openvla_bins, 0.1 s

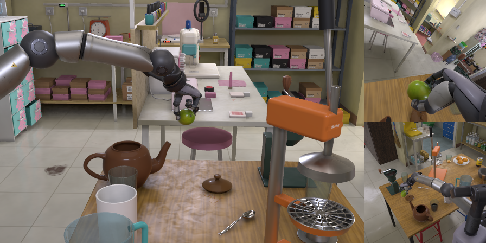R 12 -20 1208, -5 89 46, 84 -21 50, 26, tips 13 13 104, 12 65 105, 5 38 53, -8 36 47. Camera 548, 1 -95 -31

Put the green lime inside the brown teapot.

110 130 122 123 121 123 34 128 128 128 128 128 128 128 128 128 128 128 128
